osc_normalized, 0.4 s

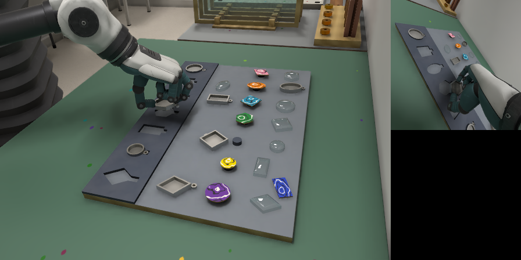R 444 -374 38, 0 -1 -100, 100 0 0, 20, tips 17 22 106, 17 70 108, 6 44 64, -10 41 58, -22 41 52. Base. Camera 414 -938 380, 12 80 -59, 98 -20 -8

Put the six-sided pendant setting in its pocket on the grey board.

[-0.007, 0.074, -0.044, 0.000, 0.000, 0.000, 0.90, 0.000, 0.000, 0.000, 0.000, 0.000, 0.000, 0.000, 0.000, 0.000, 0.000, 0.000, 0.000, 0.000, 0.000, 0.000, 0.000, 0.000, 0.000]
